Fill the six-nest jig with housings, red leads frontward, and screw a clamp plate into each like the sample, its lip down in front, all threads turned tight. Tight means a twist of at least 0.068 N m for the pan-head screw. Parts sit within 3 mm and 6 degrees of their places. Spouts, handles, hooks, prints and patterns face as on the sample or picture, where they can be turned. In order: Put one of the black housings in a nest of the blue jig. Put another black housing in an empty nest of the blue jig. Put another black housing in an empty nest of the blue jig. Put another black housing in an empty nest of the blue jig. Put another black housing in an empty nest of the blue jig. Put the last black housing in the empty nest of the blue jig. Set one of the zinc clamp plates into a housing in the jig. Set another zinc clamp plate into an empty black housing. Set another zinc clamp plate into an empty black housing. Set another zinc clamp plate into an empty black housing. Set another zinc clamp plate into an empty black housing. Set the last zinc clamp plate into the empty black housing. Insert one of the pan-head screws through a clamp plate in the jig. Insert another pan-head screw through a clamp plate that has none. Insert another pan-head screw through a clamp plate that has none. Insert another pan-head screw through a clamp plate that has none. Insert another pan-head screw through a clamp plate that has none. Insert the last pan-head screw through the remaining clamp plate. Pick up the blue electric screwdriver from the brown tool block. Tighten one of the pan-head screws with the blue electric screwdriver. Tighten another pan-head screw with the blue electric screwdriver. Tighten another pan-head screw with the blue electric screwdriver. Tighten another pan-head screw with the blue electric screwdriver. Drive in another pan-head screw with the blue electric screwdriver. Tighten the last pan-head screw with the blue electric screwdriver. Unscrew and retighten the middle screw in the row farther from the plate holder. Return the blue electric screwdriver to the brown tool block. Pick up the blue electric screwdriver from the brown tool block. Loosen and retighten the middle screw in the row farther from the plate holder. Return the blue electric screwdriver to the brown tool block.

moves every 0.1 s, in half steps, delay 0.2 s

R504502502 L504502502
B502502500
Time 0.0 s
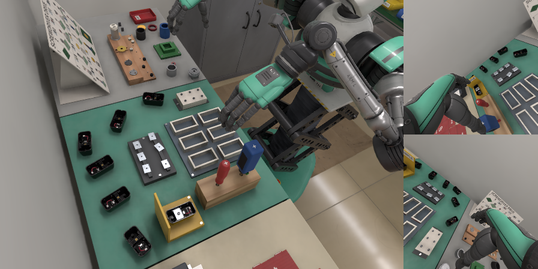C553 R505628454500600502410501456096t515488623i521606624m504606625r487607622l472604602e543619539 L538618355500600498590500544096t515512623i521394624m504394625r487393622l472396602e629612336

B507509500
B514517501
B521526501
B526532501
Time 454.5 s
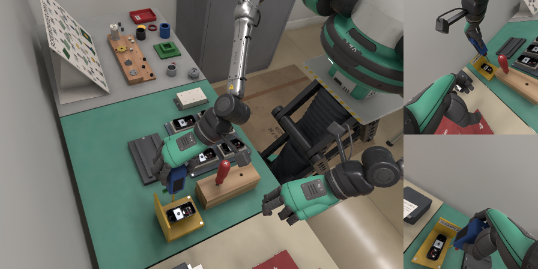C553 R500649328493600495407491464036t512521624i522571625m504573625r487565622l473567609e545568419 L562643309500600501598500519054t515488624i523419625m506419626r490460566l479460559e669575289

R499498502
hold
hold
hold
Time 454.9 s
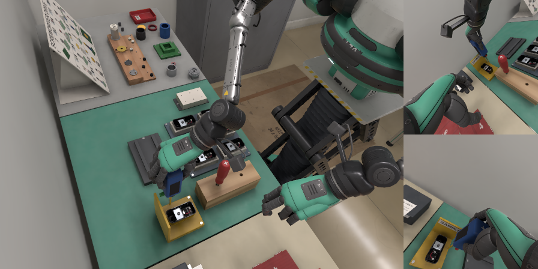C553 R498651327492600495407491464036t512521624i522571625m504573625r487565622l473567609e545573419 L562643309500600501598500519054t515488624i523419625m506419626r490460566l479460559e669575289

hold
hold
R505498504
hold
R505498503
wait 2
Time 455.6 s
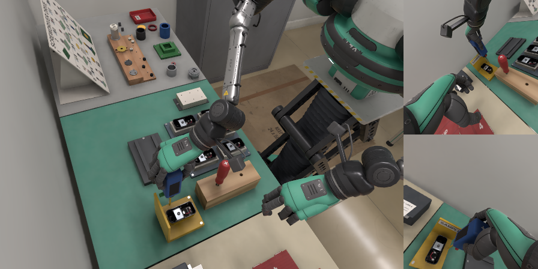C553 R498651327492600495407491464036t512521624i522571625m504573625r487565622l473567609e545573419 L562643309500600501598500519054t515488624i523419625m506419626r490460566l479460559e669575289

R505496504
R501496503
R497498501
R496498500e509540486
R495498502
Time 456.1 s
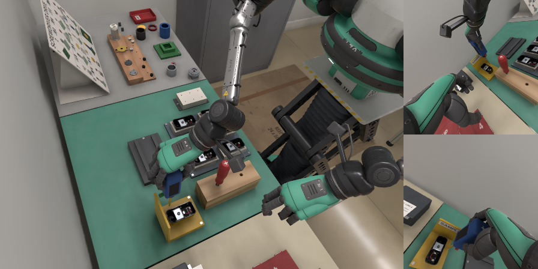C553 R497651326492600495407491464036t512521624i522571625m504573625r487565622l473567609e545574418 L562643309500600501598500519054t515488624i523419625m506419626r490460566l479460559e669575289

hold
hold
hold
hold
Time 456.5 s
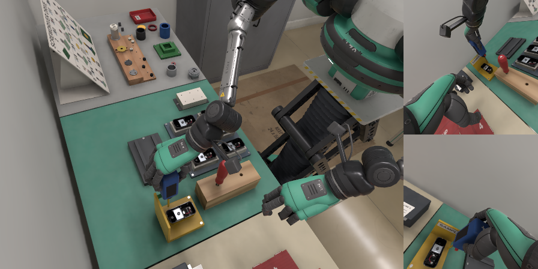C553 R496651326493600495407491464036t512521624i522571625m504573625r487565622l473567609e545576418 L562643309500600501598500519054t515488624i523419625m506419626r490460566l479460559e669576289

hold
R499496502
R495496502
R496496503e511534486
R503498504e511532486
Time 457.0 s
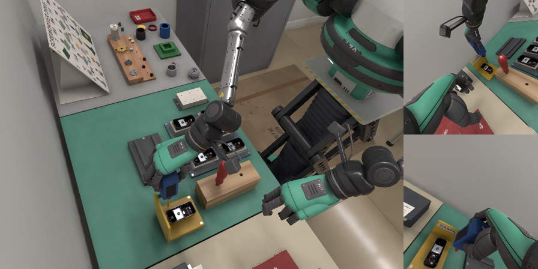C553 R495651325493600495407492464036t512521624i522571625m504573625r487565622l473567609e545577418 L562643309500600501598500519054t515488624i523419625m506419626r490460566l479460559e669576289

hold
hold
R515498510
R524496514
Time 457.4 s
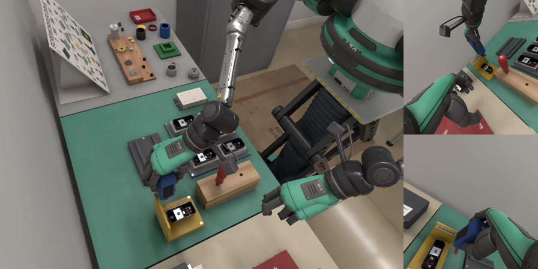C553 R494651325492600495407491464036t512521624i522571625m504573625r487565622l473567609e545578418 L562643309500600501598500519054t515488624i523419625m506419626r490460566l479460559e669575289

R526484515e496514507
R524470514
R519456511
R514444507
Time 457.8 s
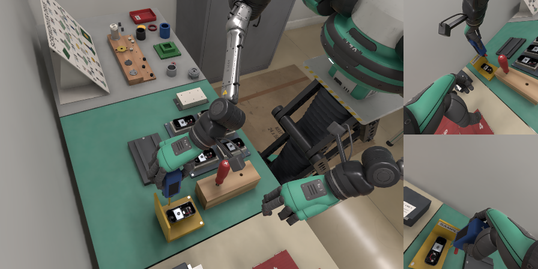C553 R498649327492600494407491464036t512521624i522571625m504573625r487565622l473567609e543578421 L562643309500600502598500519054t515488624i523419625m506419626r490460566l479460559e669575289

R511452505
R509468504
R506484505
hold
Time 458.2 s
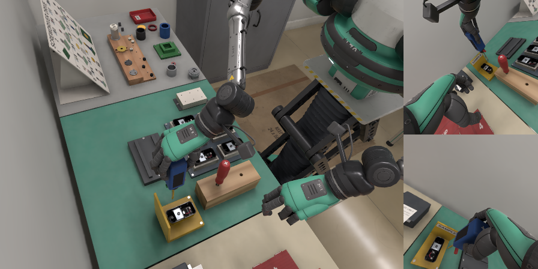C553 R500640328492600495407491464036t512521624i522571625m504573625r487565622l473567609e542573424 L562643309500600501598500519054t515488624i523419625m506419626r490460566l479460559e669575289

hold
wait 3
R506500505
hold
hold
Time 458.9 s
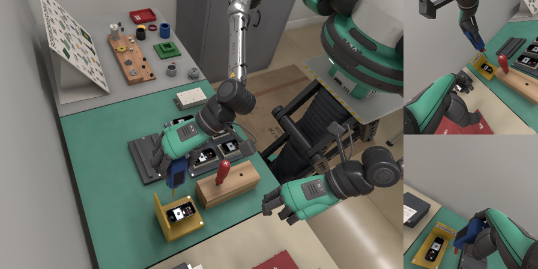C553 R500639328492600495407491464036t512521624i522571625m504573625r487565622l473567609e541572424 L562643309500600501598500519054t515488624i523419625m506419626r490460566l479460559e669575289

hold
R506488505
R508478511500496500500
R515480525500484500500e489492522
R525488545500472500500e478486554
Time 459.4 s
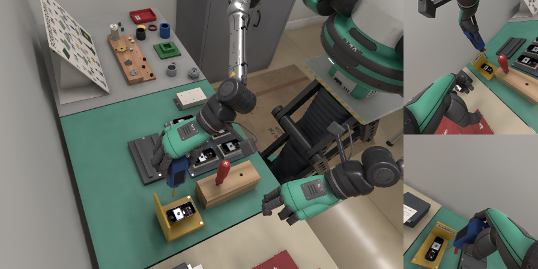C553 R500638328492600495407491463036t512521624i522571625m504573625r487565622l473567609e541572425 L562643309500600501598500519054t515488624i523419625m506419626r490460566l479460559e669575289

R536498569500458500500
R546504585500446500500
R551508596500440500500
R555510598501436498500e487500614
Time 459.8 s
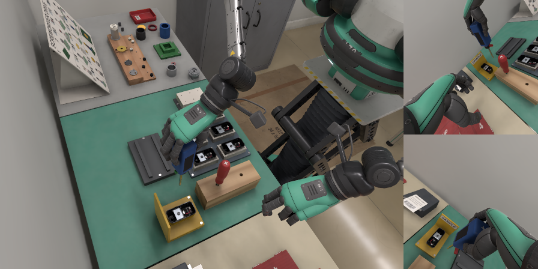C553 R505636338493600493419490442036t512521624i522571625m504573625r487565622l473567609e536567438 L562643309500600502598500519054t515488624i523419625m506419626r490460566l479460559e669576289

R556510599501436498500e499498606 Le471492495
R556510599501436498500e508500597 Le471492495
R555512598501436498500
R552510594501438498500
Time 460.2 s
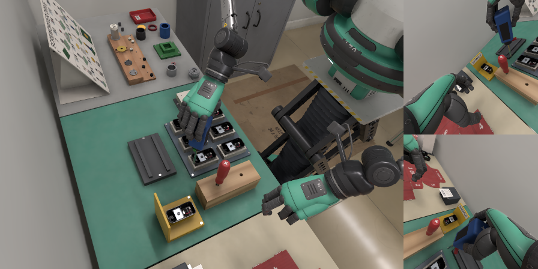C553 R516638359498600491453491412036t512521624i522571625m504573625r487565622l473567609e533566465 L562643309500600501598500519054t515488624i523419625m506419626r490460566l479460559e669575289

R550510593501438498500
R553510593501436498500
R555510593501434498500
R554508591501436498500
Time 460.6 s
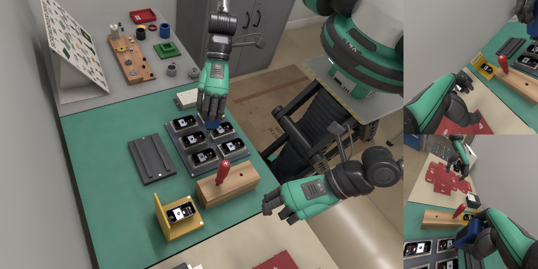C553 R527640379503600491497491400036t512521624i522571625m504573625r487565622l473567609e538568486 L562643309500600502598500519054t515488624i523419625m506419626r490460566l479460559e669575289

R548508579501446498500
R538510563501458498500e508512515
R525514541501472498500t505542483m500486496
R512516521501486498500
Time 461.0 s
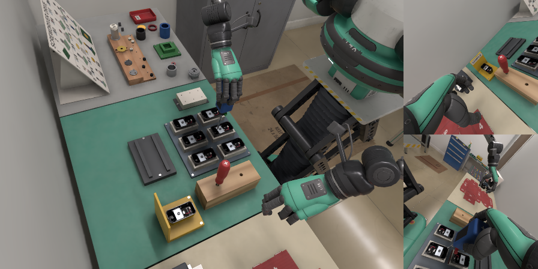C553 R537642396506600493538491408036t512521624i522571625m504573625r487565622l473567609e544576500 L562643309500600501598500519054t515488624i523419625m506419626r490460566l479460559e669575289

R506512510
R505506504
R503502504
hold
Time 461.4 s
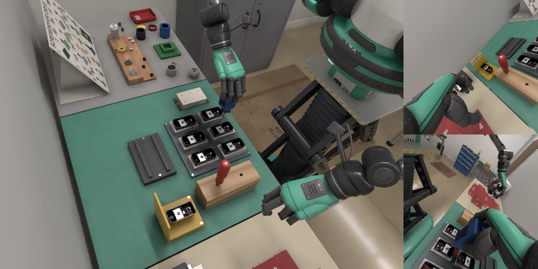C553 R539644400508599493546491412036t512521624i522571625m504573625r487566622l473567609e546577502 L562643309500600501598500519054t515488624i523419625m506419626r490460566l479460559e669576289

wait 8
R504502500
R504508495
R504514495
R505518498
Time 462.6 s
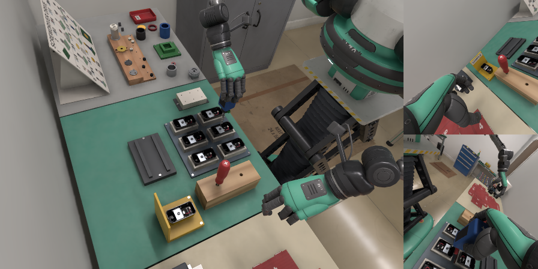C553 R539645400508599494546491412036t512521624i522571625m504573625r487566622l473567609e546577502 L562643309500600501598500519054t515488624i523419625m506419626r490460566l479460559e669576289

R504520502
R503522504
R505520504t507541483i498476492m500485495r501497499
R505516504t508541484r501494498
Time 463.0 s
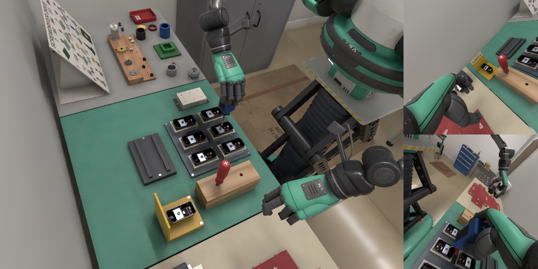C553 R539647399508599493546490412036t511522624i522571625m504574625r487566622l473567609e545578501 L562643309500600501598500519054t515488624i523419625m506419626r490460566l479460559e669576289

R502514505
R504514506500502500500
hold
R506512505m500486496r501497499
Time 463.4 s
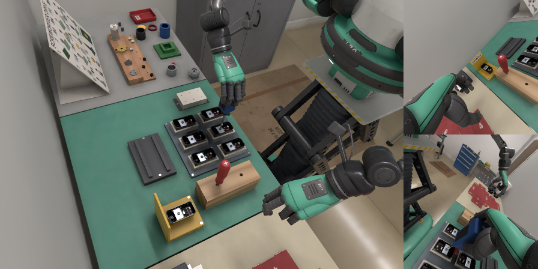C553 R539647399507600493546491412036t513522624i522571625m504573625r487565621l473567609e545578501 L562643309500600501598500519054t515488624i523419625m506419626r490460566l479460559e669576289

R503512504501502498500
hold
hold
R505514504500502500500t505541483r501496499
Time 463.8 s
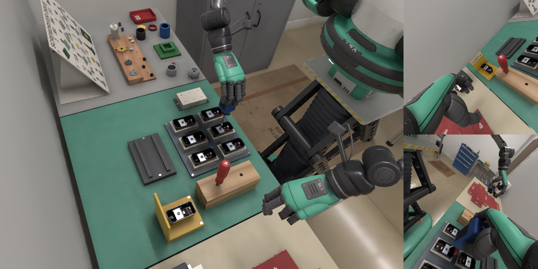C553 R539647399507600493545491411036t513522624i522571625m504573625r487565621l473567609e545578502 L562643309500600501598500519054t515488624i523419625m506419626r490460566l479460559e669576289

hold
hold
R503512504501502498500
hold
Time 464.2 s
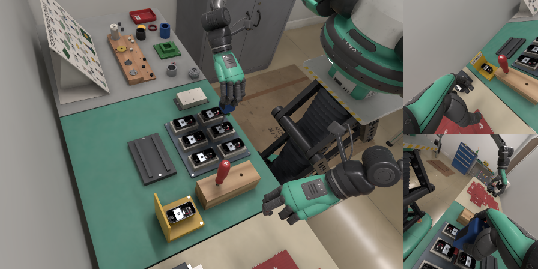C553 R539647399507600493544491411036t513522624i522571625m504573625r487565621l473567609e545578502 L562643309500600501598500519054t515488624i523419625m506419626r490460566l479460559e669576289

R503512504500502500500t504541484r501497499
R503514504500502500500
hold
Rr501495499
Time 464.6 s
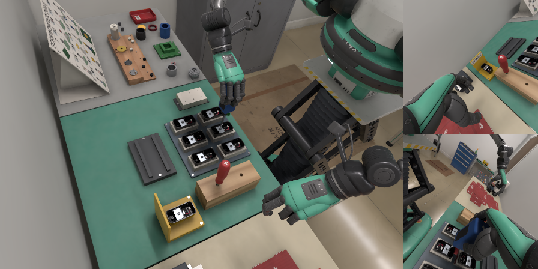C553 R539647399507599493543490410036t512522624i522571625m504574625r487565621l473567609e545578502 L562643309500600501598500519054t515488624i523419625m506419626r490460566l479460559e669576289

hold
hold
hold
R504512506r501496499
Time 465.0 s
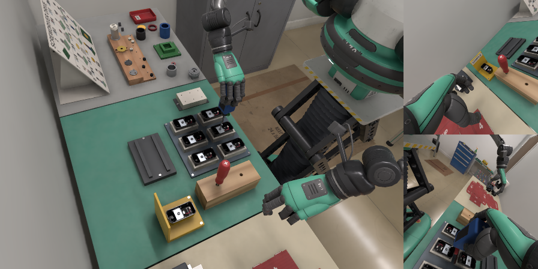C553 R539647399507599493542490410036t511522624i522571625m504574625r487566622l473567609e546578502 L562643309500600501598500519054t515488624i523419625m506419626r490460566l479460559e669576289

R504510506500502500500
R505508504
R503508504501502498500
R503508504501504498500
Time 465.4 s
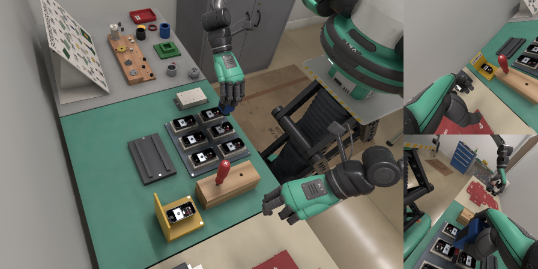C553 R539647399507599493542490410036t510522623i522571625m504574626r486566622l473567609e546578502 L562643309500600501598500519054t515488624i523419625m506419626r490460566l479460559e669576289

Rt510541484i498478493m500484495r502493498
hold
R508508502502502501500t514541484r502491497
R504498502500500500500 L504500502
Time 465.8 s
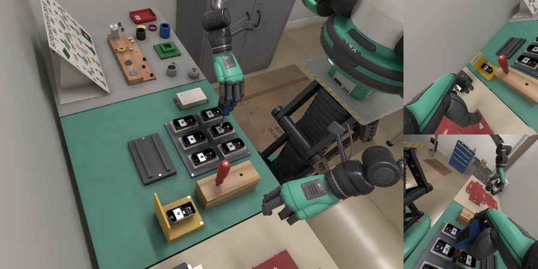C553 R539647399507599493540490409035t505522623i522569625m505574626r486568622l473567609e546578503 L562643309500600501598500519054t515488624i523419625m506419626r490460566l479460559e669576289

R502498501
Rt515542483r501492498
hold
L504502502
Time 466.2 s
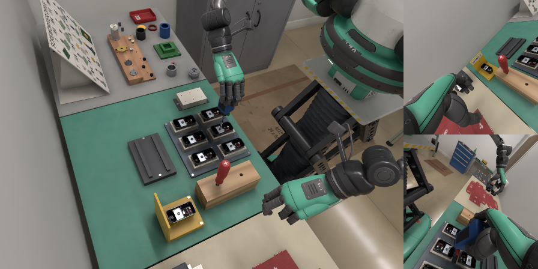C553 R539647399507599493541490409036t506521623i522570625m505574626r487567622l473567609e546578502 L562643309500600501598500519054t515488624i523419625m506419626r490460566l479460559e669576289

Rt513542483r501496499
hold
R504500502500488500500
R504500502500474500500
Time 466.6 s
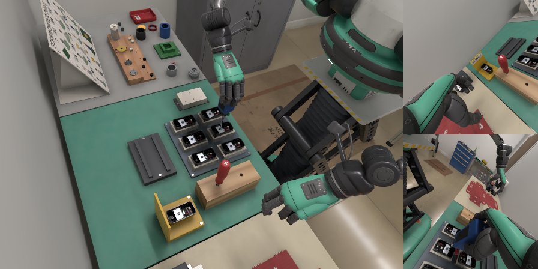C553 R539647399507599493541490409036t510521624i522570625m505574626r487566622l473567609e546578502 L562643309500600501598500519054t515488624i523419625m506419626r490460566l479460559e669576289

R502500501498466499500
R501500503498464499500i499477493r501499499
R505498503499470502500i499475492r500501500
R505494503499478502500t504541483
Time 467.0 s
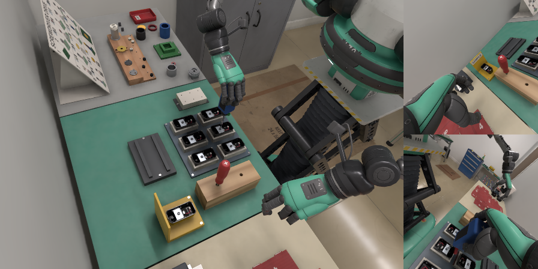C553 R539647399509599494555490417036t514522624i521572625m504573626r487564622l473567609e543579499 L562643309500600501598500519054t515488624i523419625m506419626r490460566l479460559e669576289

R504488502500486500500r501499500
R503486504500490500500
R503490504
R502494501500498500500t503541483r500501500
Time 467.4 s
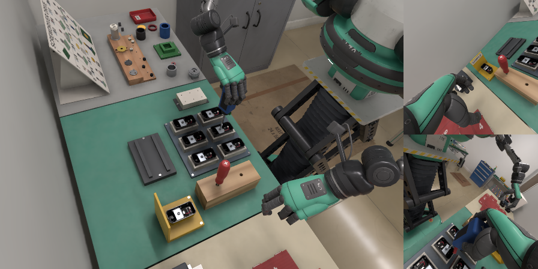C553 R539646399509599495569490428036t516522624i522572626m504573626r487565622l473567609e541580495 L562643309500600501598500519054t515488624i523419625m506419626r490460566l479460559e669576289

R502498501
hold
Rt503541483r501498499
hold
